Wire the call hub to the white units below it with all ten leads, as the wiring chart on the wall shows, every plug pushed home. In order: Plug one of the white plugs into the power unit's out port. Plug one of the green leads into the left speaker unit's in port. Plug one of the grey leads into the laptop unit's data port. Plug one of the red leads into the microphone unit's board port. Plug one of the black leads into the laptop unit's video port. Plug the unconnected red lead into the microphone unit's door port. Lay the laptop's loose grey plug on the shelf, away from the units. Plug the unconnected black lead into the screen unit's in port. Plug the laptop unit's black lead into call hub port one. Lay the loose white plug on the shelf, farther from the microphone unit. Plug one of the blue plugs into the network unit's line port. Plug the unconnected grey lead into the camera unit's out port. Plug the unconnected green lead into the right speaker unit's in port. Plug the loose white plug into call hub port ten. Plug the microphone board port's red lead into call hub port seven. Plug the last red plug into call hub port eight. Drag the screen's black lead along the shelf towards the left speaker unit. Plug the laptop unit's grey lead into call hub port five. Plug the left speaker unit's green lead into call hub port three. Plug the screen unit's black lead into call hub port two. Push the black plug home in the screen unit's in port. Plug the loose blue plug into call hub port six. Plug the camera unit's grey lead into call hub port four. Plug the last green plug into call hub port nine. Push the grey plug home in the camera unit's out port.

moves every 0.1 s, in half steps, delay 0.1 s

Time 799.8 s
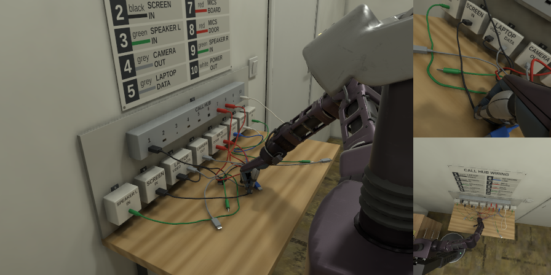C524 R527639458491598481408499539000t510536605i515540605m505537560r492534553l482533548e583553420

R500490491499496498500r500500498
R502476481497490499500m500500497r500500498l500500498
R501470469497484499500t507524490i503482490r500500498l500500498
R501474460496480500500t508524490i504481490m500500497r500500498l500500498
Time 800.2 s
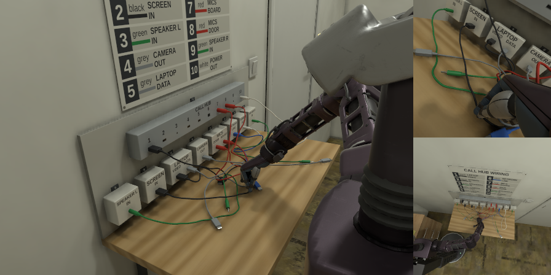C524 R527636456492598480406500535000t507539604i515538604m505538558r492534551l482533546e583551419

R501482455496478500500r500500498
R500488453496478500500m500500498r500501498l500501499
R497490453496480500500m500500498l500501499
R496492451496480500500t506496501i499507502m500498499r500501501l500501501
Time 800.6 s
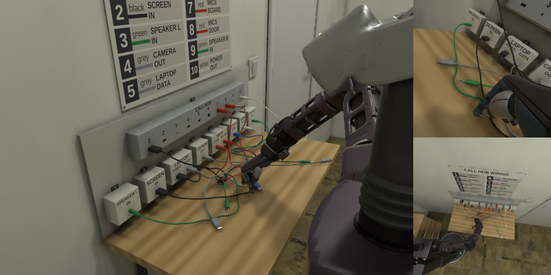C524 R528633448495597477403501522000t507541604i515535603m505539557r492534549l482533544e584547417

R496490451496478500500m500497502r500500504l500500503
R499492452496478500500i499506502m500497503r500500505l500499504
R499492452496478500500t506501499i500502501
R499492452496480500500m500500501r500500501l500500501
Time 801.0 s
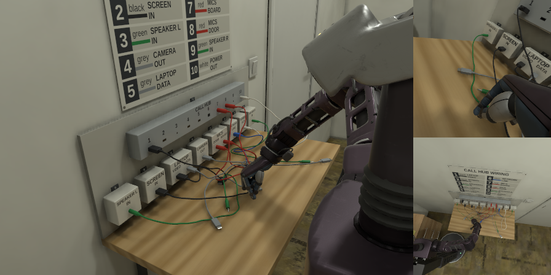C524 R527632437499596473400501506000t506540603i515537603m505537558r492534552l482533547e585545416

R497490453496480500500m500500499r500500499l500500499
R497490453496480500500t505501500i501502501r500500498
R497492453496480500500
R498492454496480500500
